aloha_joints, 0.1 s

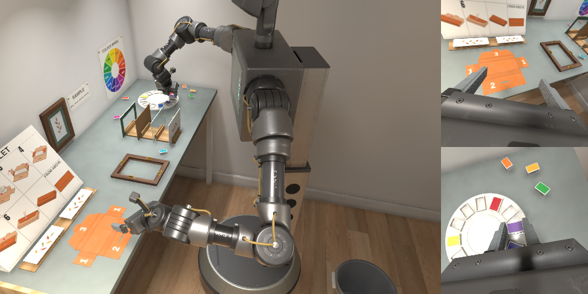R joints 85 54 -126 85 -79 -22 55, 409 -622 58, -18 -56 -81, -95 30 0, 33. L joints 0 56 -3 113 -48 -6 -127, 498 342 141, 61 -58 -54, -70 -72 -2, 110. Torso joints 797. Base. Camera 288 1065 961, -8 -79 -61, -100 8 3
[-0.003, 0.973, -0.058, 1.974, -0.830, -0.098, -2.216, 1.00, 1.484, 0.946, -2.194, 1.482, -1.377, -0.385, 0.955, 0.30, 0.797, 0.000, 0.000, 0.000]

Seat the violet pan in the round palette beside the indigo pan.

[-0.002, 0.973, -0.058, 1.974, -0.830, -0.098, -2.216, 1.00, 1.476, 0.943, -2.193, 1.475, -1.370, -0.386, 0.952, 0.25, 0.797, 0.000, 0.000, 0.000]
